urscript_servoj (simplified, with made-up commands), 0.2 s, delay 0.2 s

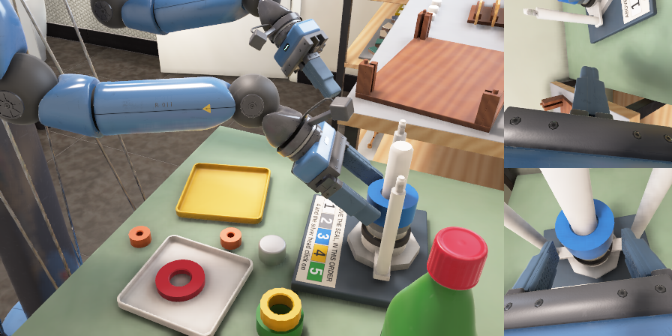R joints -16 8 85 -17 -42 -158, 649 -97 961, 80 3 -60, 3 -100 0, 82. L joints -1 -5 109 31 -57 53, 554 108 1021, 70 -45 -56, -47 30 -83, 0. Torso joints 806. Base. Camera 644 -693 1418, -23 78 -58, 96 28 -1
right: servoj([-0.2802, 0.1442, 1.4757, -0.2963, -0.7338, -2.7654])
right: rq_move(33)
left: servoj([-0.0246, -0.0943, 1.9094, 0.5428, -0.9892, 0.9247])
left: rq_move(255)
set_torso([0.806])
set_base([0.000, 0.000, 0.0000])

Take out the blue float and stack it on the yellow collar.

right: servoj([-0.2630, 0.2281, 1.3511, -0.2904, -0.6891, -2.7738])
left: servoj([-0.0250, -0.0974, 1.9140, 0.5425, -0.9895, 0.9251])
set_base([0.000, 0.000, -0.0001])
